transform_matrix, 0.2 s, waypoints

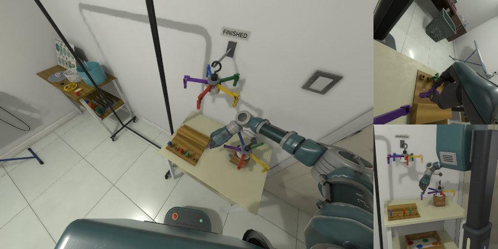R 478 -105 152, 17 23 -96, -68 73 5, 0, tips 15 37 124, 16 58 125, 7 45 63, -10 42 56, -22 42 51. Base. Camera 127 5 788, 60 8 -80, 13 -99 0
matrix: -0.711 -0.683 0.169 0.478 -0.646 0.729 0.227 -0.105 -0.278 0.052 -0.959 0.152; gripper: 0.000; thumb: 0.015 0.037 0.124; index: 0.016 0.058 0.125; middle: 0.007 0.045 0.063; ring: -0.010 0.042 0.056; little: -0.022 0.042 0.051
base: 0.000 0.000 0.000

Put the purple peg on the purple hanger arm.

matrix: -0.588 -0.799 0.126 0.481 -0.759 0.599 0.254 -0.125 -0.279 0.054 -0.959 0.162; thumb: 0.017 0.048 0.120; index: 0.018 0.047 0.121; middle: 0.007 0.045 0.062; ring: -0.011 0.043 0.056
